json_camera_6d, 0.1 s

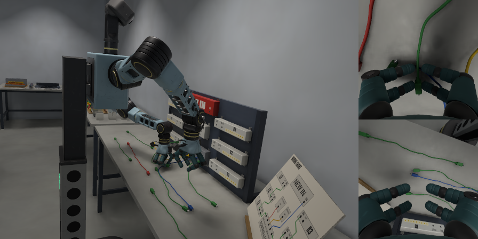R 34 200 1007, -8 97 25, -68 -24 70, 24, tips 19 -20 109, 19 20 109, -19 20 109, -19 -20 109. L -88 261 1424, -4 98 19, 52 -14 84, 10, tips 19 13 111, 19 -13 110, -19 -13 110, -19 13 110. Base. Camera 589, 9 -97 -22
{"right": {"position": [0.034, 0.200, 1.007], "rotation": [-0.733, 0.110, -0.672, -0.675, -0.236, 0.699], "gripper": 0.024, "thumb": [0.019, -0.020, 0.109], "index": [0.019, 0.020, 0.109], "middle": [-0.019, 0.020, 0.109], "ring": [-0.019, -0.020, 0.109]}, "left": {"position": [-0.088, 0.261, 1.424], "rotation": [-0.850, -0.137, 0.508, 0.524, -0.143, 0.839], "gripper": 0.010, "thumb": [0.019, 0.013, 0.111], "index": [0.019, -0.013, 0.110], "middle": [-0.019, -0.013, 0.110], "ring": [-0.019, 0.013, 0.110]}, "base": [0.000, 0.000, 0.000]}

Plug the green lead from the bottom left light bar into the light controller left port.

{"right": {"position": [0.034, 0.200, 1.008], "rotation": [-0.733, 0.109, -0.672, -0.675, -0.236, 0.699], "gripper": 0.025, "thumb": [0.019, -0.020, 0.109], "index": [0.019, 0.021, 0.109], "middle": [-0.019, 0.021, 0.109], "ring": [-0.019, -0.020, 0.109]}, "left": {"position": [-0.087, 0.249, 1.422], "rotation": [-0.851, -0.138, 0.507, 0.524, -0.142, 0.840], "gripper": 0.008, "thumb": [0.019, 0.012, 0.109], "index": [0.019, -0.012, 0.109], "middle": [-0.019, -0.011, 0.109], "ring": [-0.019, 0.010, 0.109]}, "base": [0.000, 0.000, 0.000]}
